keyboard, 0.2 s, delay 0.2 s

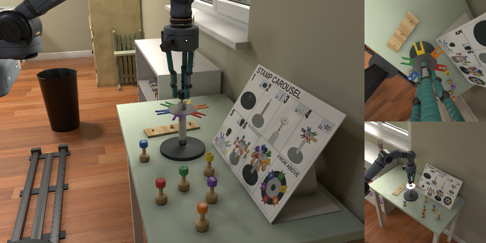R -4 370 1015, 0 100 0, 97 0 25, 27. Camera 570, 0 42 91, 100 1 0

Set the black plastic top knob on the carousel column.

> f2 w1 x27
